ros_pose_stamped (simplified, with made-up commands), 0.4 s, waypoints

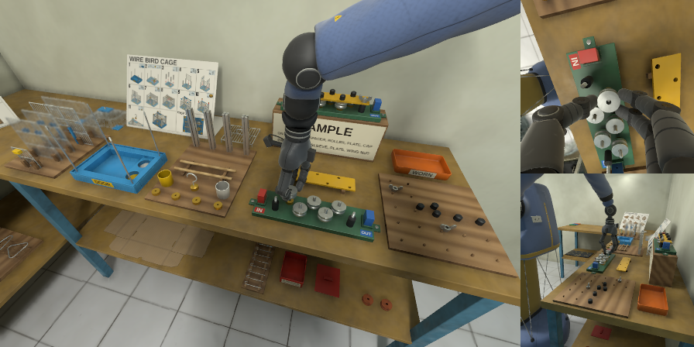R 603 114 64, 0 0 -100, 98 -17 0, 30, tips 0 -27 176, 15 27 178, -15 25 177. Camera 135 27 545, 69 27 -67, 36 -93 0
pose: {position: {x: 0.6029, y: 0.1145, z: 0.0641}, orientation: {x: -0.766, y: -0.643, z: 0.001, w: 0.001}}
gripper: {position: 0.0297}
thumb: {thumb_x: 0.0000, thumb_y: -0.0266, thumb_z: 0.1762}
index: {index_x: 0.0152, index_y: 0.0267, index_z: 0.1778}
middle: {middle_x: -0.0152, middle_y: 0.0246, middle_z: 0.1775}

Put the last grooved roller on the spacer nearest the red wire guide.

pose: {position: {x: 0.6031, y: 0.1144, z: 0.0537}, orientation: {x: -0.766, y: -0.643, z: 0.001, w: 0.001}}
gripper: {position: 0.0148}
thumb: {thumb_x: 0.0000, thumb_y: -0.0129, thumb_z: 0.1718}
index: {index_x: 0.0152, index_y: 0.0150, index_z: 0.1740}
middle: {middle_x: -0.0152, middle_y: 0.0140, middle_z: 0.1738}
